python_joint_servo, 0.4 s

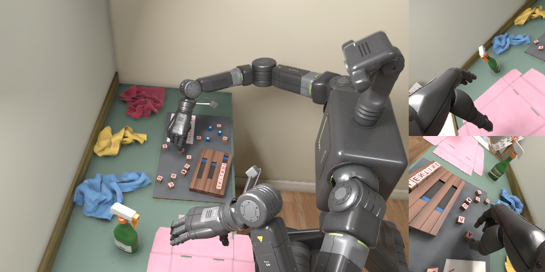R joints 75 36 -78 73 105 -62 -56, 549 -135 55, 0 0 -100, 11 99 0, 15, tips 15 26 124, 15 68 126, 6 44 74, -10 40 66, -21 39 59. L joints 35 68 6 132 73 -103 37, 377 349 276, 0 0 -100, -100 0 0, 96, tips 15 12 123, 21 -106 124, 4 -106 125, -13 -107 122, -28 -104 102. Torso joints 240. Base. Camera 337 762 1014, 10 -71 -70, -97 -22 8
right.servo_j([1.317, 0.637, -1.358, 1.280, 1.839, -1.089, -0.986])
right.gripper.move(0.015)
right.move_thumb(0.015, 0.026, 0.124)
right.move_index(0.015, 0.068, 0.126)
right.move_middle(0.006, 0.044, 0.074)
right.move_ring(-0.010, 0.040, 0.066)
right.move_little(-0.021, 0.039, 0.059)
left.servo_j([0.613, 1.189, 0.107, 2.302, 1.269, -1.803, 0.652])
left.gripper.move(0.096)
left.move_thumb(0.015, 0.012, 0.123)
left.move_index(0.021, -0.106, 0.124)
left.move_middle(0.004, -0.106, 0.125)
left.move_ring(-0.013, -0.107, 0.122)
left.move_little(-0.028, -0.104, 0.102)
torso.move(0.240)
base.move(0.000, 0.000, 0.000)

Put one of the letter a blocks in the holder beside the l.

right.servo_j([1.286, 0.628, -1.358, 1.262, 1.830, -1.069, -1.012])
right.move_thumb(0.015, 0.025, 0.124)
